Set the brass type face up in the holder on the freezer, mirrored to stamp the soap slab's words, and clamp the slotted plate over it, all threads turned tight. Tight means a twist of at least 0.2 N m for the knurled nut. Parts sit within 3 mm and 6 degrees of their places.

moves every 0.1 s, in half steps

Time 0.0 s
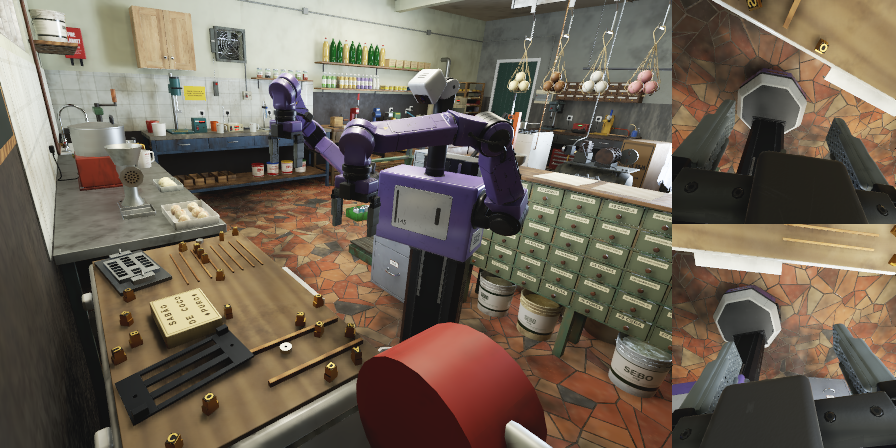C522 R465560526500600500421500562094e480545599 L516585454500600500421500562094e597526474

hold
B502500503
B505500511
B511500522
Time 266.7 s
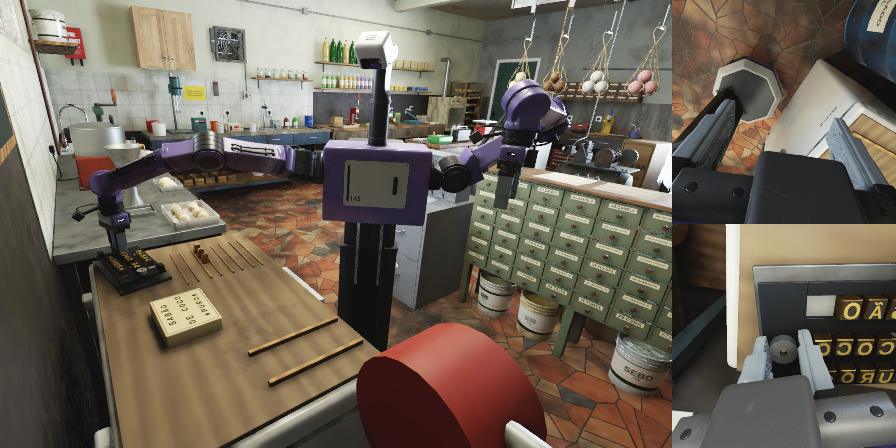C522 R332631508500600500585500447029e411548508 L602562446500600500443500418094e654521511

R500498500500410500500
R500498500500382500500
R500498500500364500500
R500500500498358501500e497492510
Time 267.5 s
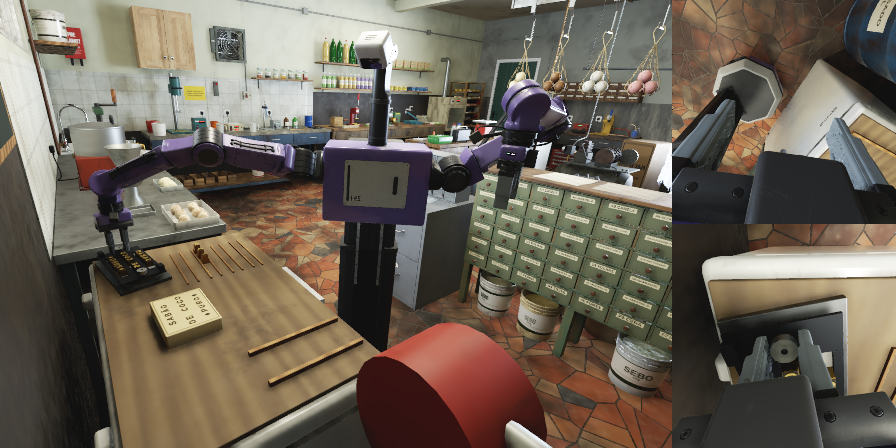C522 R332631508500600499563500578029e410545511 L602562446500600500443500418094e654520511

R500500500500354500500
R500500500501354502500e499494508
R501500502500354500500
R500500500500354500500
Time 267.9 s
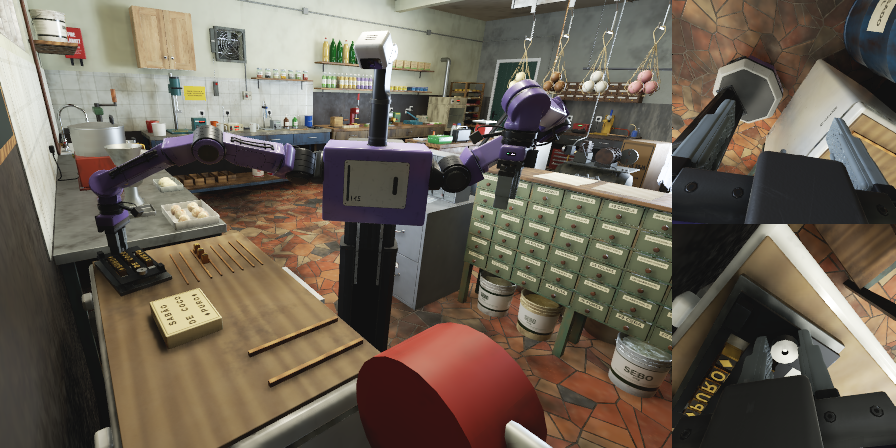C522 R332631508500600500496500600029e410544514 L602562446500600500443500418094e654521511

R500500500500356500500
R500498500501356502500
R500498500501356502500
R501500502500354500500
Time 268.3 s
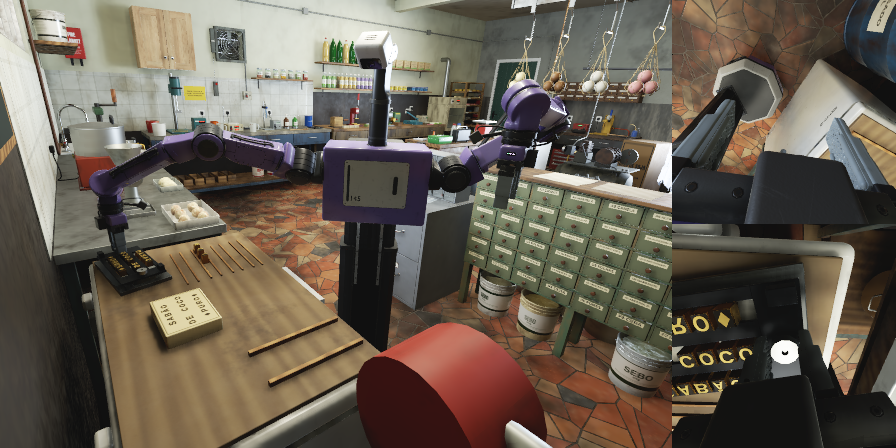C522 R332630508500600500425500566029e409543517 L602562446500600500443500418094e654521511

R501500502500354500500
R500500500500354500500
R500500500498354501500
R500500500500356500500
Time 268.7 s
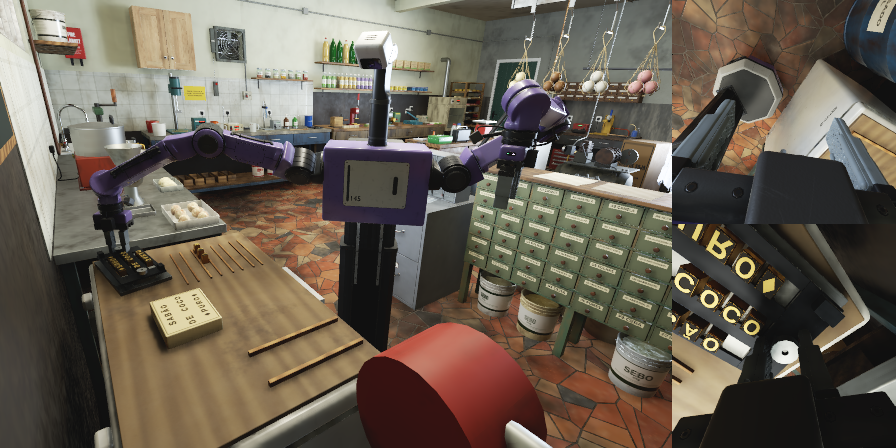C522 R332631508500600499401500490029e408542521 L602562446500600500443500418094e654521511

R500500500500356503500e497494520
R500500500501356502500
R500500500500354503500
R502500499500360500500
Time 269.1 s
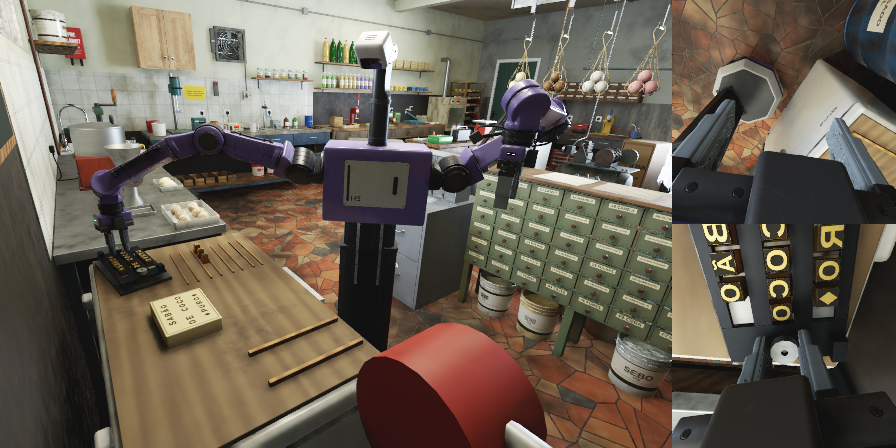C522 R332631508500600499447499415029e407541525 L602562446500600500443500418094e654521511

R500500500500388500500
R500500500500424500500
R500498500500458500500
hold
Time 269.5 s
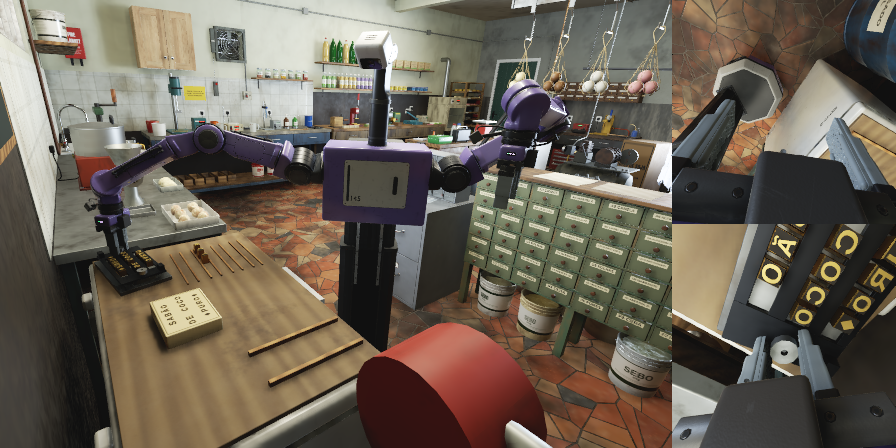C522 R332631508500600499488499401029e406542528 L602562446500600500443500418094e654521511

hold
R500500500500500500471
hold
hold
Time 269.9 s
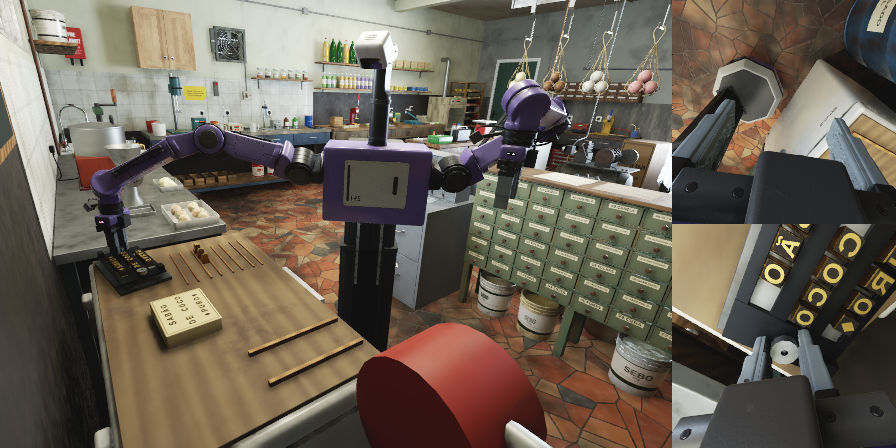C522 R332631508500600499489499401029e406542528 L602562446500600500443500418094e654521511

hold
hold
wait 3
R500500500500526500500
R500500500500554500500
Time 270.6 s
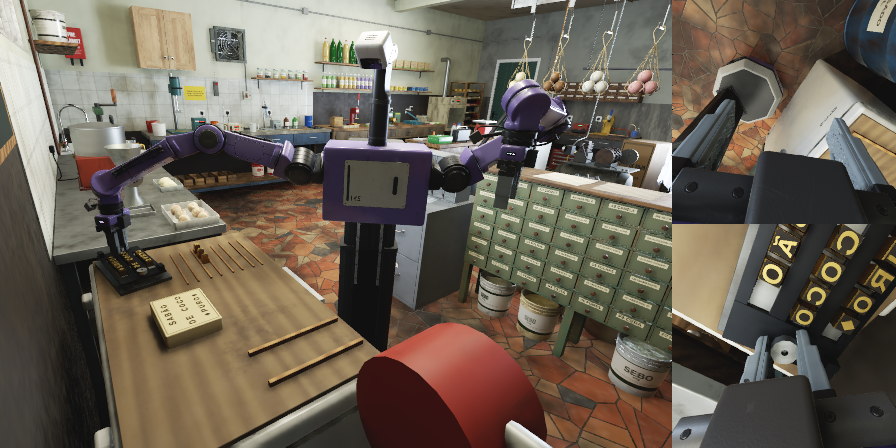C522 R332631508500600499483500401026e406542528 L602562446500600500443500418094e654521511

R500500500500592500500
R500500500500618500500
R500500500500636500500
R500500500500644500500
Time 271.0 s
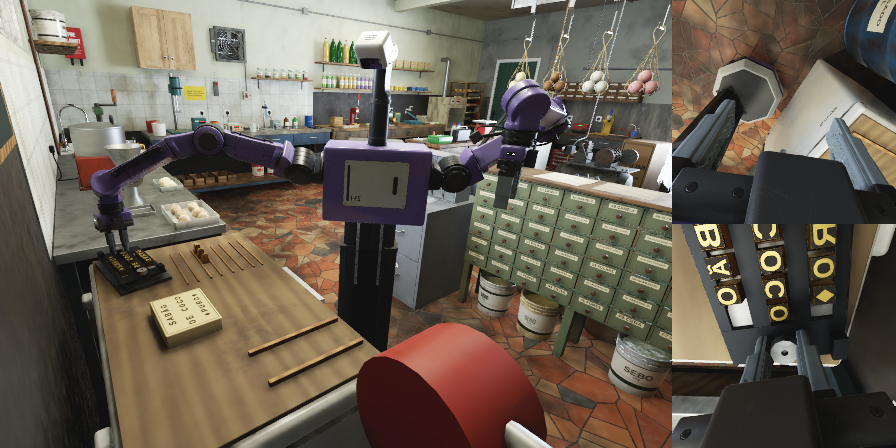C522 R332631508500600499434500425026e407542525 L602562446500600500443500418094e654521511

R500500500500646500500
R500500500500646500500
R500500500500644500500
R500498500499644498500
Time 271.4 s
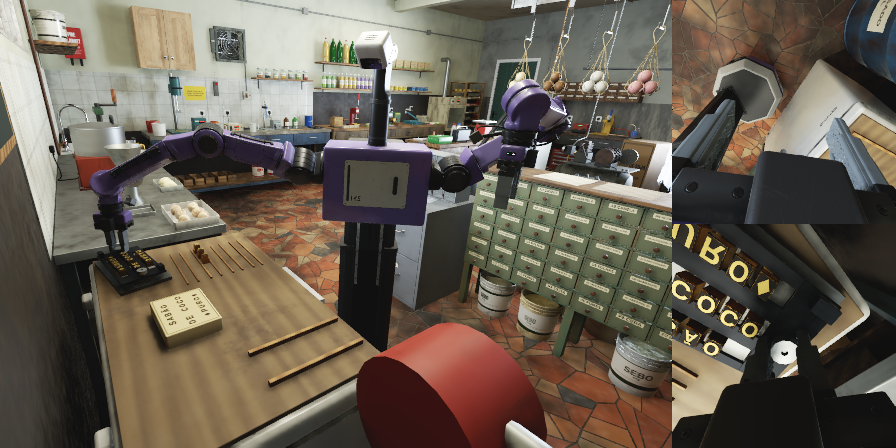C522 R332631508500600499400500496026e408542521 L602562446500600500443500418094e654521511

R500498500499644498500
R502498499499646498500
R502498499499646498500e505508474
R503498500499646498500
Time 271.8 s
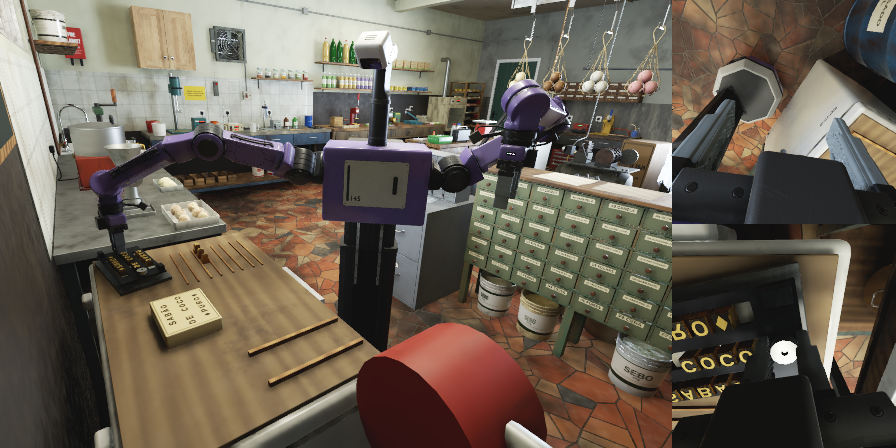C522 R332631508499600499429500570026e409542517 L602562446500600500443500418094e654521511

R503498500499646498500
R503498500499644498500
R503498500499644498500
R502498499499644498500
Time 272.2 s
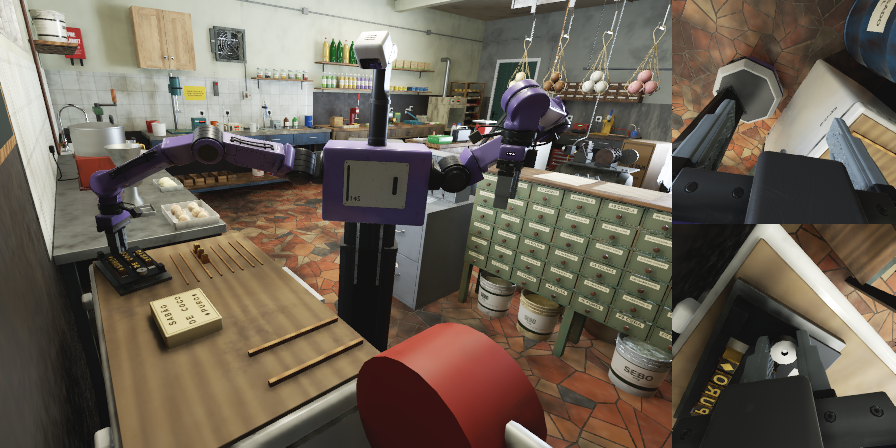C522 R332631508499600500512500599026e410544513 L602562446500600500443500418094e654521511

R502498499499646498500
R502498499499646498500
R502498499499646498500e503514483
R502498499499646498500
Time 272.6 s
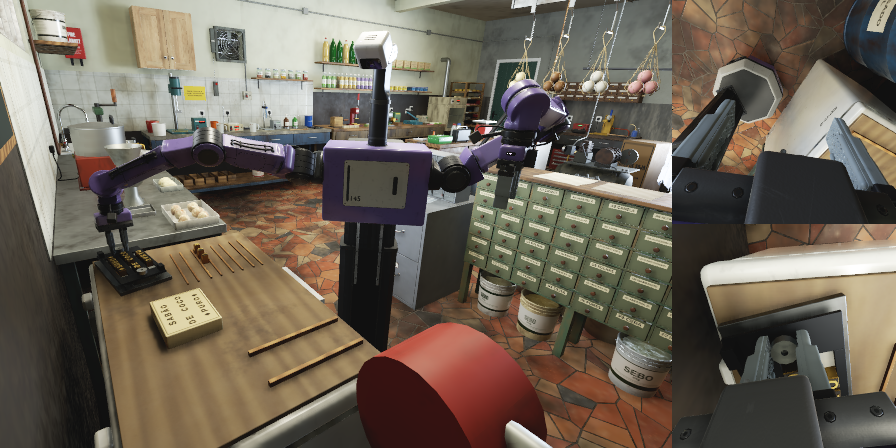C522 R332631508500600500574500567026e410545511 L602562446500600500443500418094e654521511

R502498499500646500500
R502498499500646500500
R502498499500644500500
R502498499499640498500
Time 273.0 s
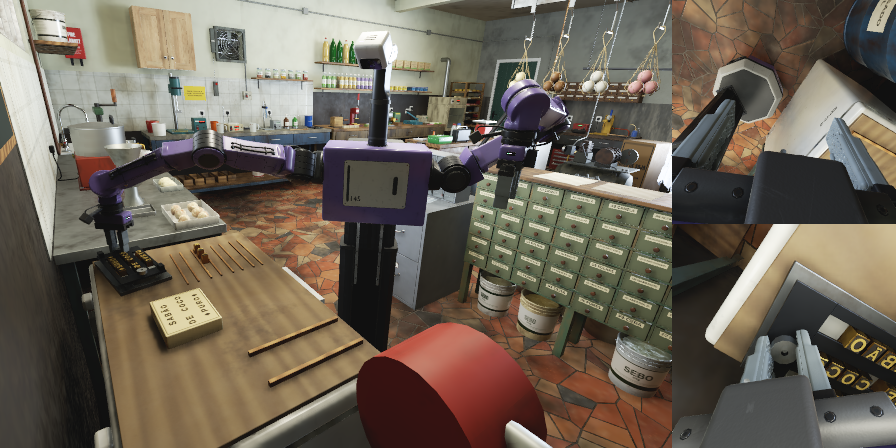C522 R332631508500600500598500482026e411547509 L602562446500600500443500418094e654521511

R502498499499612498500
R502498499499578498510
R502498499500540500504
R500498500500514500500
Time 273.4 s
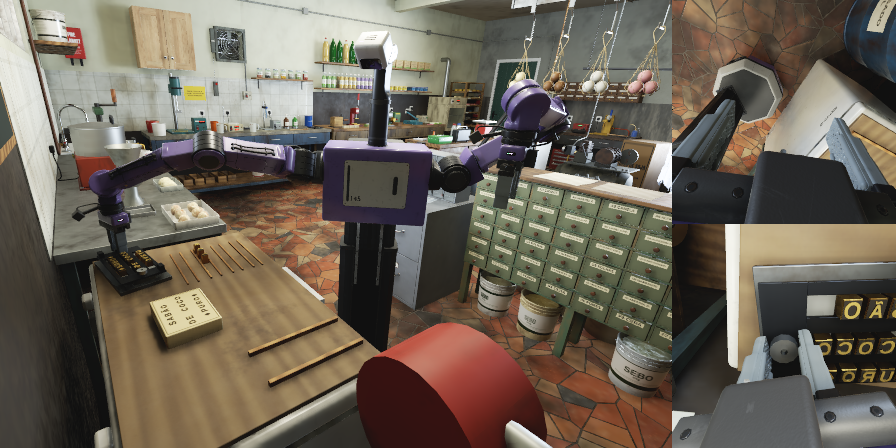C522 R332631508500600499582500442030e411547508 L602562446500600500443500418094e654521511

R500500500500480500500e500504497
R501500502500448500500
R501500502500410500500
R500500500500382500500
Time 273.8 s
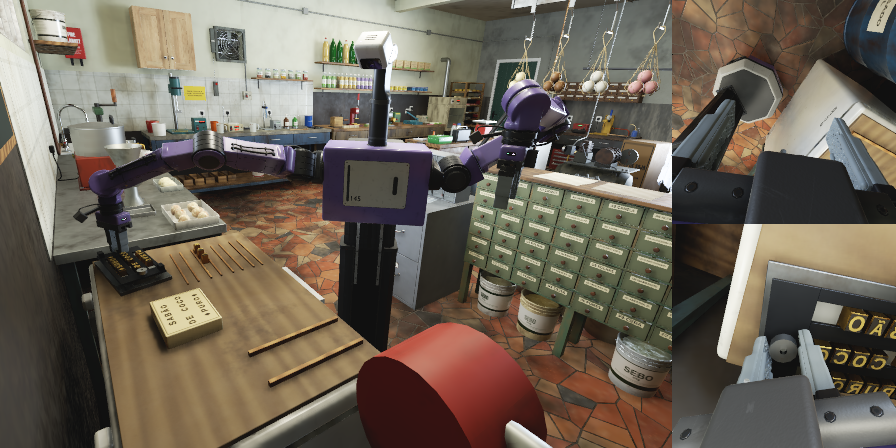C522 R332631508500600499592500462030e411547508 L602562446500600500443500418094e654521511

R500500500500364500500
R500500500500356500500
R500500500500354500500e497496510
R500500500500354500500
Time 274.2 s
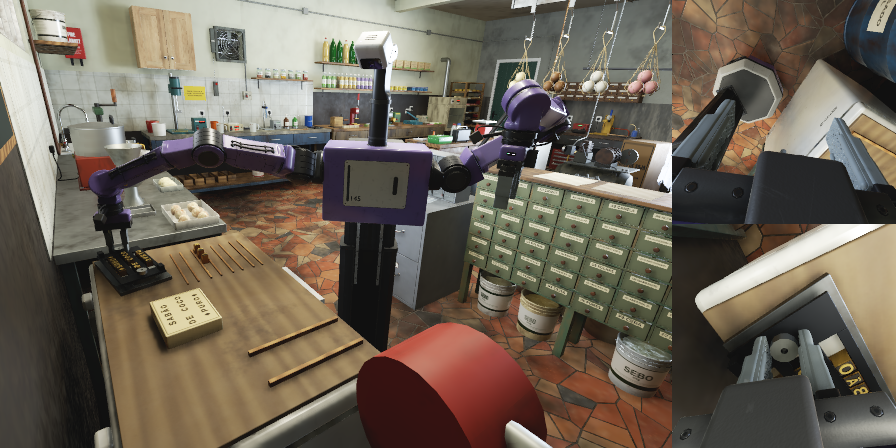C522 R332631508500600499588500547030e411546510 L602562446500600500443500418094e654521511

R501500502501354502500
R500498500501356502500
R500498500500356500500
R500498500500356500500
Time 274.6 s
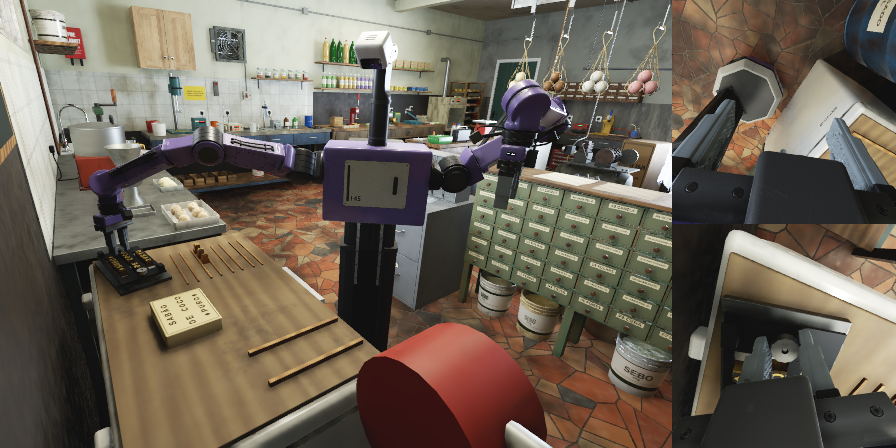C522 R332630508500600500527500596030e410545512 L602562446500600500443500418094e654521511

R500500500500354500500
R500500500500354500500e499492516
R501500502500354500500
R500500500501354502500
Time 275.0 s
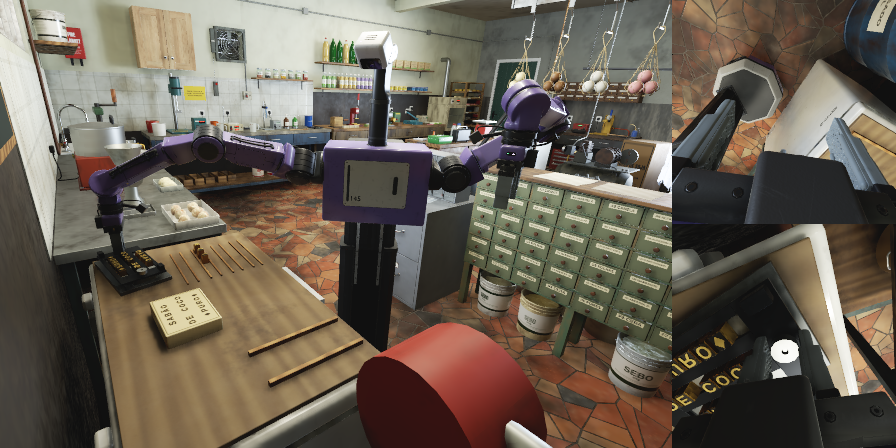C522 R332631508500600500448501585030e409543515 L602562446500600500443500418094e654521511

R500500500498354501500
R500500500500354500500
R501500502500356500500
R500500500501356502500
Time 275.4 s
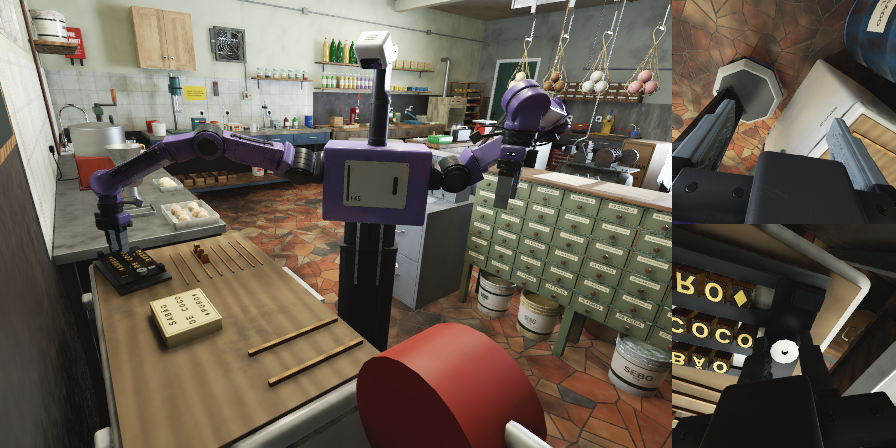C522 R332631508500600499402500521030e408542519 L602562446500600500443500418094e654521511

R500500500500356503500e496494518
R500500500500354503500
R500498500500354500500
R502500499500354500500
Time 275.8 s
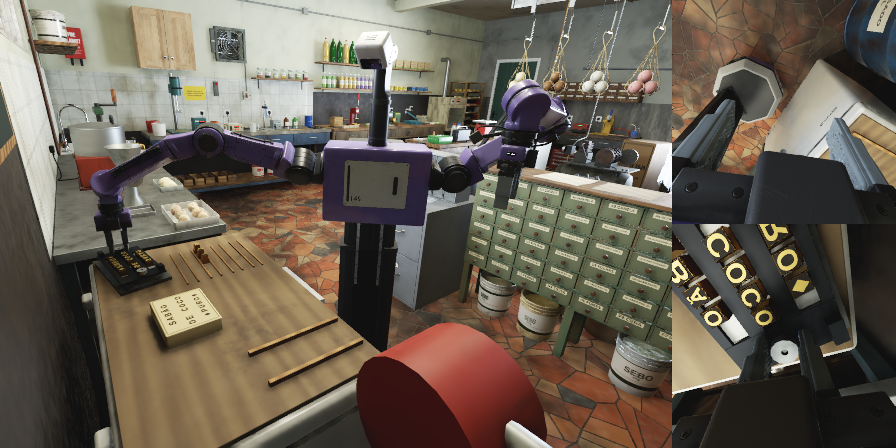C522 R332631508500600499418500443030e408542523 L602562446500600500443500418094e654521511

R500500500500354500500
R500500500501360502500
R500500500501388502500
R500500500501424502500
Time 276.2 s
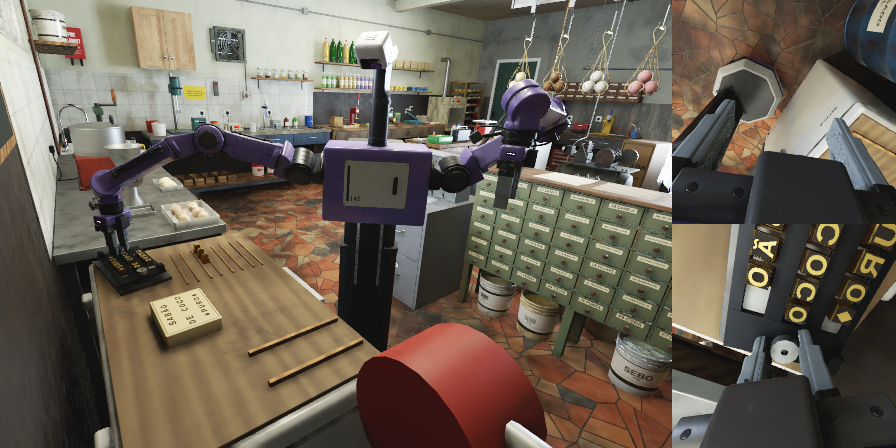C522 R332631508500600500477500403030e407542527 L602562446500600500443500418094e654521511

R500498500500460500500
hold
hold
R500500500500500500470
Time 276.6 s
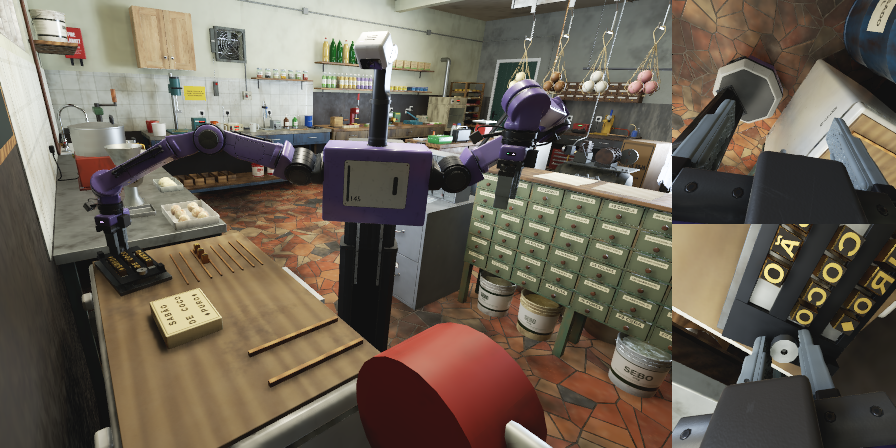C522 R332630508500600500489500401029e406542528 L602562446500600500443500418094e654521511

hold
hold
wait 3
R502500499500526500500
R502500499500556500500
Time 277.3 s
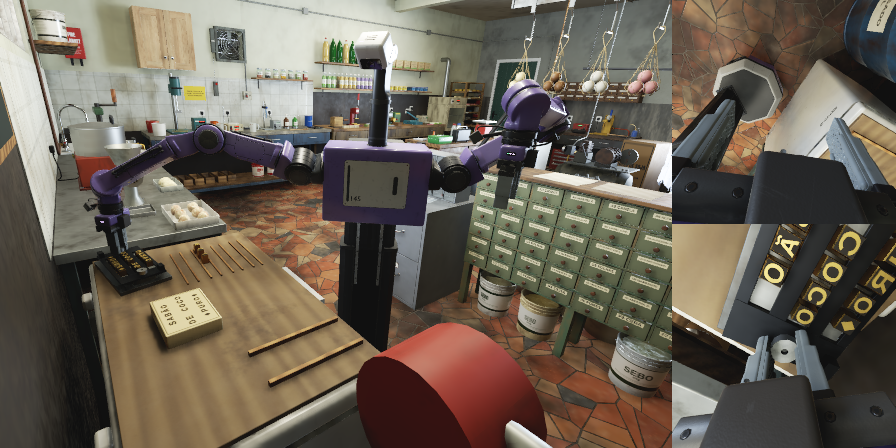C522 R332630508500600500487500401024e407542528 L602562446500600500443500418094e654521511

R502500499500594500500
R502500499500620500500
R502500499500636500500
R502500499500644500500
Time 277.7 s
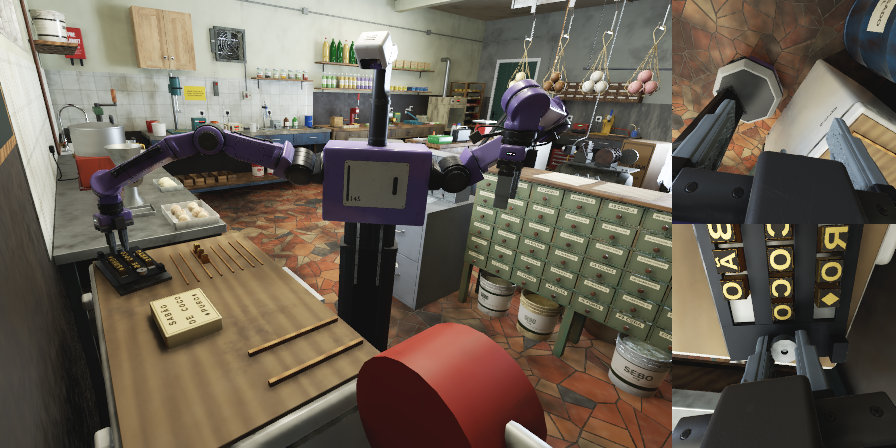C522 R332630508500600500441500419024e407542525 L602562446500600500443500418094e654521511

R502500499499646498500
R502500499499646498500
R502500499499646498500
R502500499500648500500
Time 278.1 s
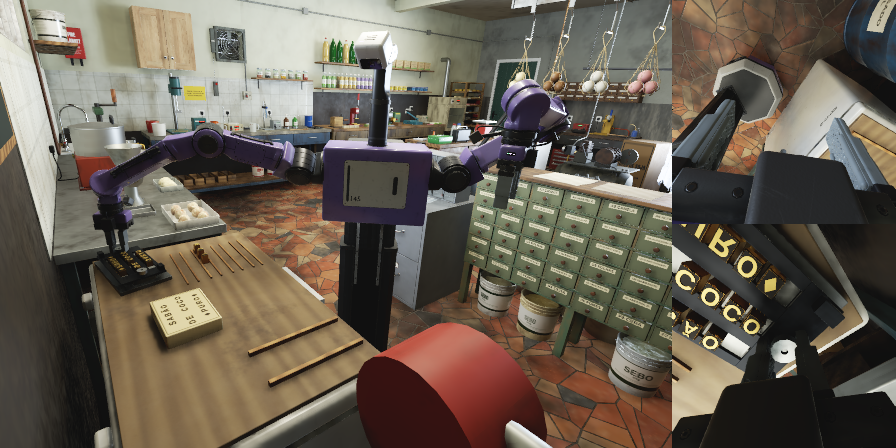C522 R332631508500600499400500498024e408542521 L602562446500600500443500418094e654521511

R502500499500648500500e506506468
R502500499500648500500
R502500499500646500500
R502500499499646498500
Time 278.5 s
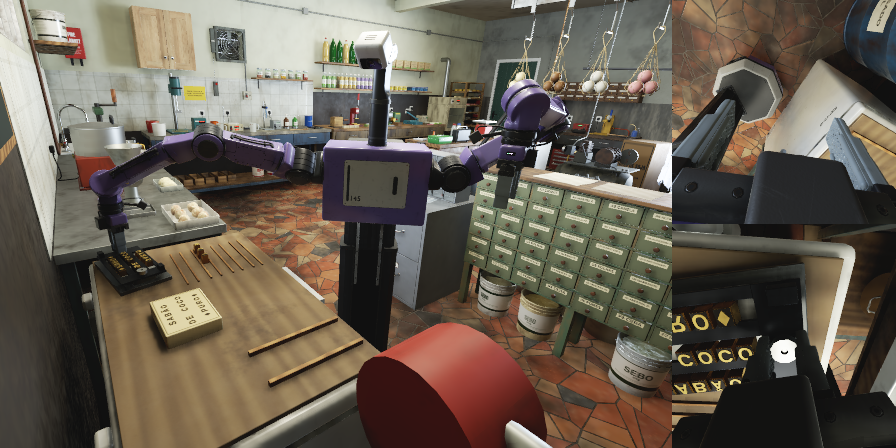C522 R332631508500600499424500565024e409543516 L602562446500600500443500418094e654521511

R502500499499646498500
R502500499499648498500
R502500499499648498500
R502500499499648498500
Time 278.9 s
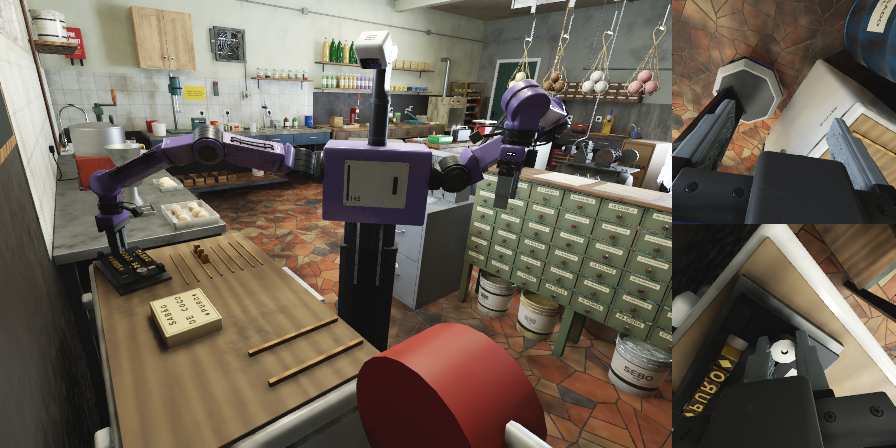C522 R332631508499600500506500600024e410544513 L602562446500600500443500418094e654521511

R502500499499646498500
R502500499499646498500e503514483
R502500499499646498500
R502498499499644498500
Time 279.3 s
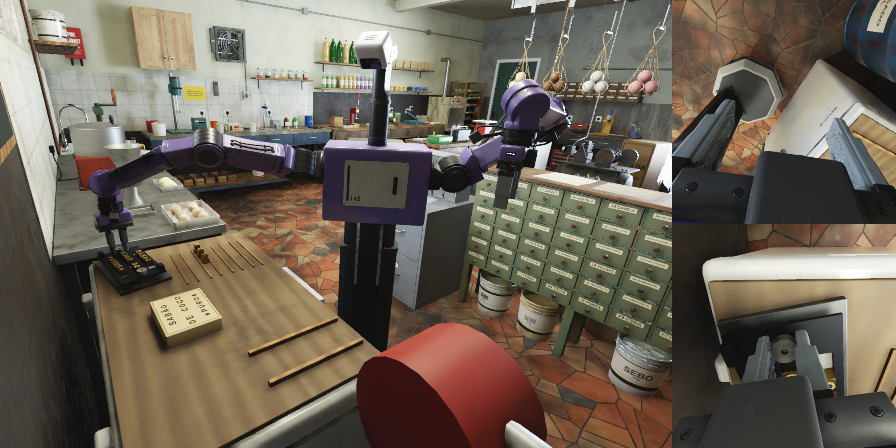C522 R332631508500600500570500571024e411546511 L602562446500600500443500418094e654521511

R502498499500624500500
R502498499500602500500
R502498499500586500500
R502498499500578500500
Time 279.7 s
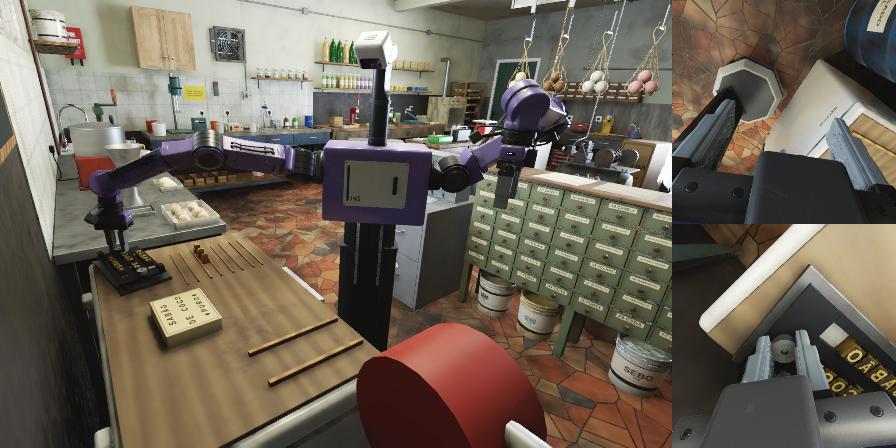C522 R332631508500600500600500505024e411547509 L602562446500600500443500418094e654521511

R502498499500576500500
R502498499500574500500
R502498499500574500500
R502498499500572500500e503506490
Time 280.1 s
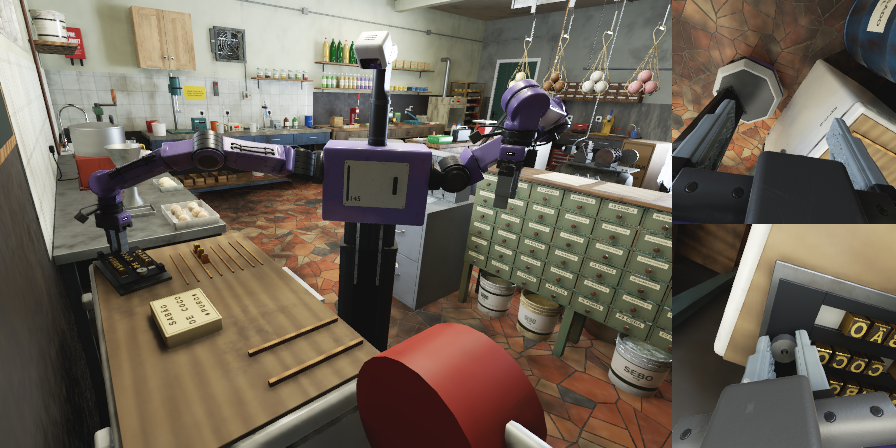C522 R332631508500600500595500469024e411547509 L602562446500600500443500418094e654521511

R502498499500488500500
hold
hold
hold
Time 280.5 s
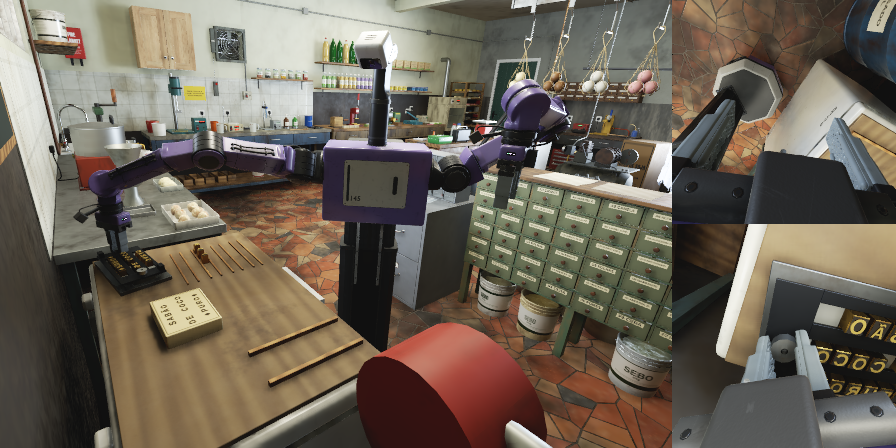C522 R332631508500600500594500467024e411547508 L602562446500600500443500418094e654520511

hold
R501498502500510500500
R501498502500524500500
R501498502500534500500
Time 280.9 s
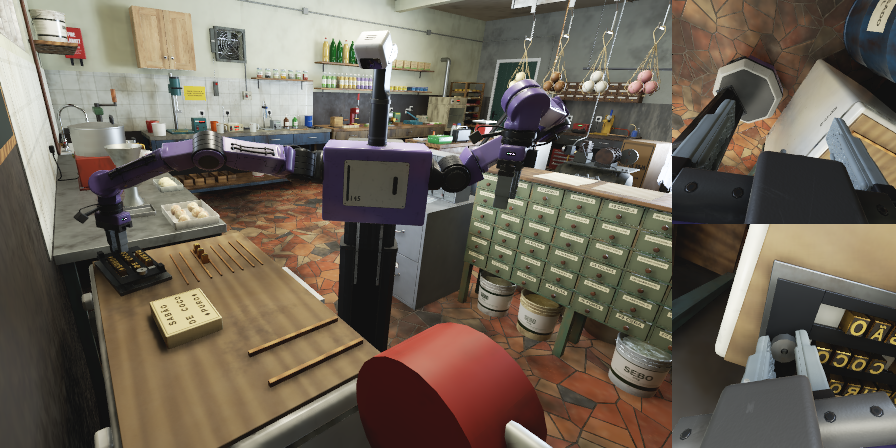C522 R332631508500600500594500465024e411547508 L602562446500600500443500418094e654520511

R503498500500536500500
R502498499500526500500
hold
hold
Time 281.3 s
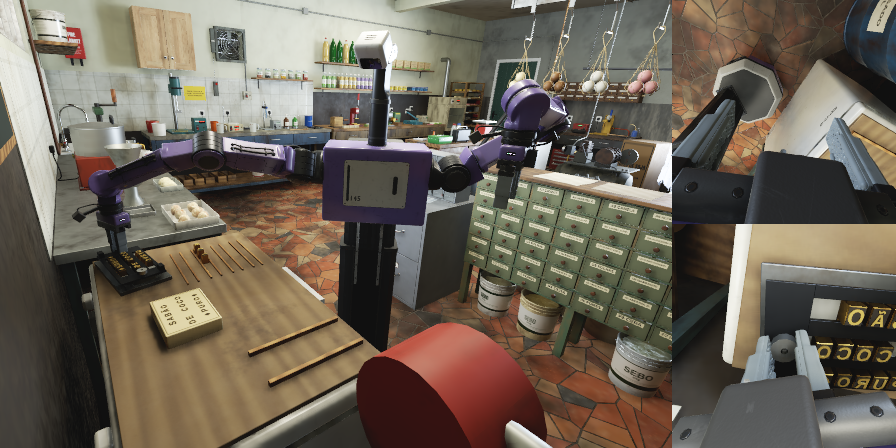C522 R332631508500600500588500452024e411547508 L602562446500600500443500418094e654520511

hold
hold
R503498500500504500510
R503498500500504500505
hold
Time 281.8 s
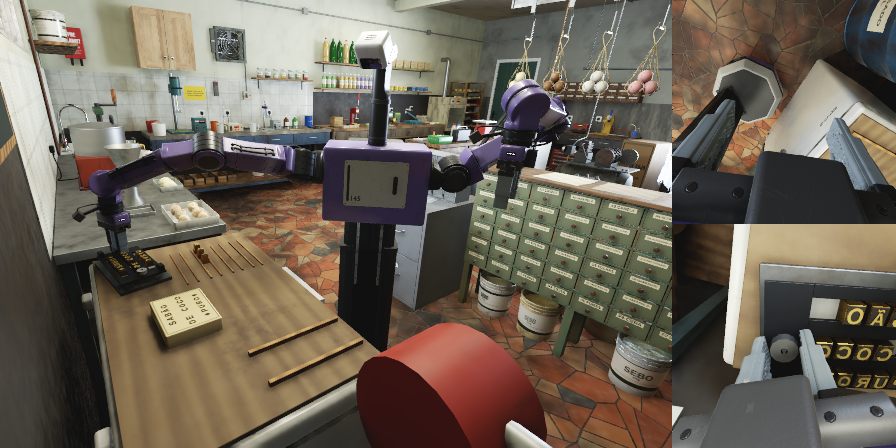C522 R332631508500600500587500451029e411547508 L602562446500600500443500418094e654520511

hold
R498490501
R498470501
R501440502
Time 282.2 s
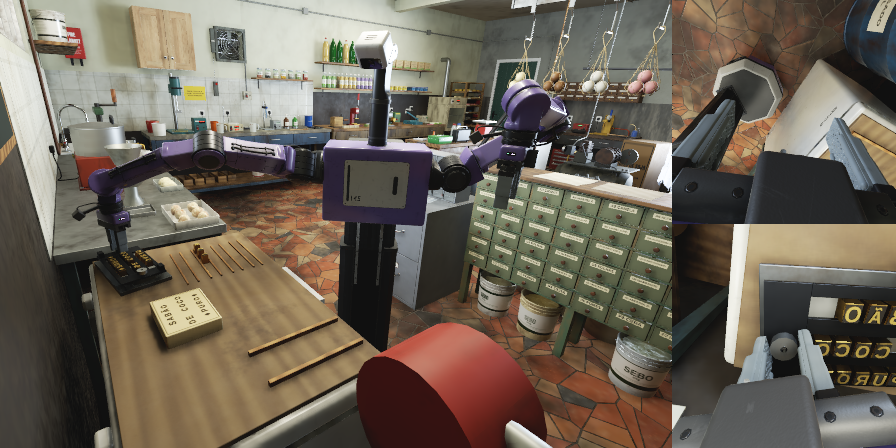C522 R332629508500600500587500450029e412547508 L602562446500600500443500418094e654520511

R508410501
R526390505500500500540
R554384510500500500540
R587402518500500500540
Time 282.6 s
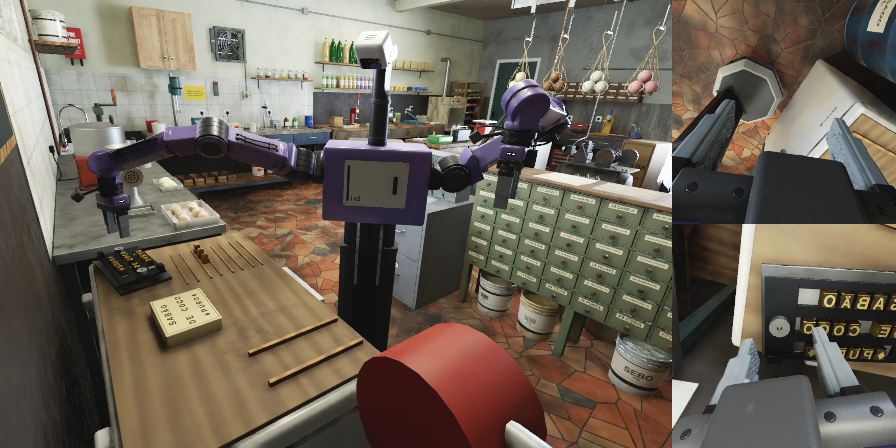C522 R334616509500600500587500450056e416536507 L602562446500600500443500418094e654520511

R618432525502500499525e599400452
R632462527e603416451
R629484527e597434456
R611496523e581450468
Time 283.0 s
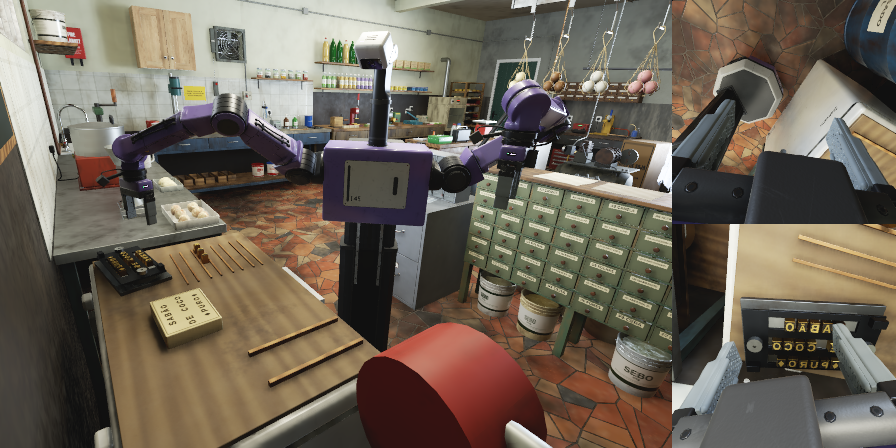C522 R354605513499600500587500450094e432520499 L602562446500600500443500418094e654521511

R586502519e562464479
R559502513e542478486
R533502508
hold
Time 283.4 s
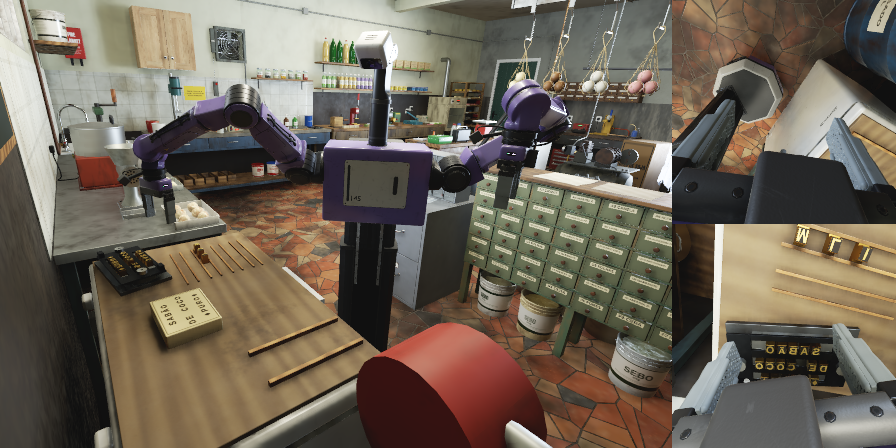C522 R366604515500600500587500450094e441516496 L602562446500600500443500418094e654520511

hold
hold
hold
hold
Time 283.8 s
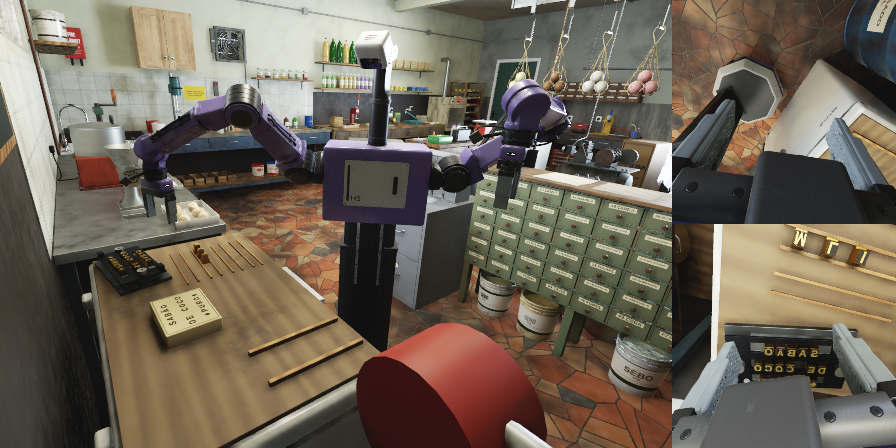C522 R366605515500600500587500450094e441516496 L602562446500600500443500418094e654520511

hold
hold
hold
hold
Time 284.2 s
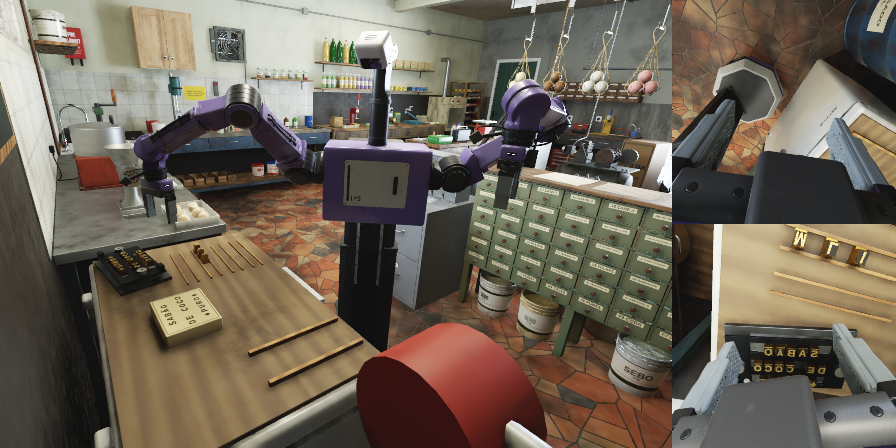C522 R366605515500600500587500450094e441516496 L602562446500600500443500418094e654520511

done
